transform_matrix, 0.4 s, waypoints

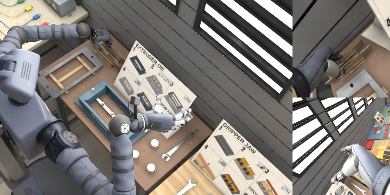R 429 -392 1480, 86 32 -39, 36 -93 3, 96, tips 15 -12 123, 21 106 124, 4 106 125, -13 107 122, -28 104 102. L 620 278 940, 0 0 -100, -99 15 0, 21, tips 15 -29 124, 21 -65 125, 4 -65 125, -12 -67 122, -27 -69 109. Base. Camera -118 -780 2677, 36 34 -87, 76 -65 6
right matrix: 0.357 0.364 0.860 0.429 0.169 -0.931 0.324 -0.392 0.918 0.030 -0.394 1.480; gripper: 0.096; thumb: 0.015 -0.012 0.123; index: 0.021 0.106 0.124; middle: 0.004 0.106 0.125; ring: -0.013 0.107 0.122; little: -0.028 0.104 0.102
left matrix: -0.154 -0.988 0.001 0.620 -0.988 0.154 0.000 0.278 0.000 -0.001 -1.000 0.940; gripper: 0.021; thumb: 0.015 -0.029 0.124; index: 0.021 -0.065 0.125; middle: 0.004 -0.065 0.125; ring: -0.012 -0.067 0.122; little: -0.027 -0.069 0.109
base: 0.000 0.000 0.000

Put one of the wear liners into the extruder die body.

right matrix: 0.359 0.362 0.861 0.429 0.166 -0.932 0.323 -0.393 0.919 0.027 -0.394 1.480
left matrix: -0.159 -0.987 -0.001 0.620 -0.987 0.159 0.004 0.276 -0.004 0.002 -1.000 0.900; gripper: 0.024; thumb: 0.015 -0.027 0.125; index: 0.021 -0.066 0.126; middle: 0.004 -0.066 0.126; ring: -0.012 -0.068 0.122
